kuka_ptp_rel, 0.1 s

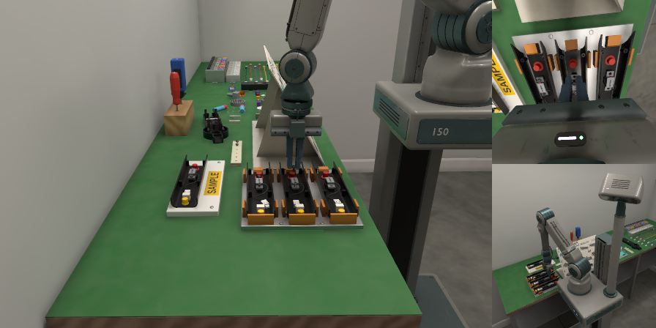R joints 71 41 -9 129 30 12 72, 132 -372 69, 0 -1 -100, -2 100 -1, 8. Torso joints 612. Base. Camera 995 -457 446, -91 -3 -40, -2 100 -1

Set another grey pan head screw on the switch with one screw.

PTP_REL {A1 0.07, A2 0.16, A3 0.19, A4 0.05, A5 0.11, A6 -0.29, A7 -0.04}
GRIP(0.1)
